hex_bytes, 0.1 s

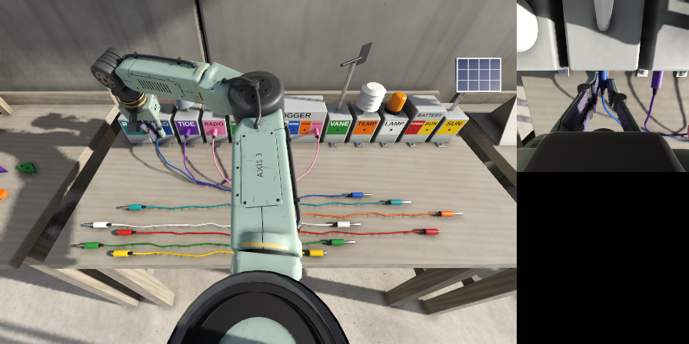R -325 490 571, 0 97 25, 100 0 0, 14. Base. Head 0 50. Camera 564, 0 77 64, 100 0 0

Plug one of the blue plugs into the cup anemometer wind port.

7F18007F57FB7E7800FFF800800800800800
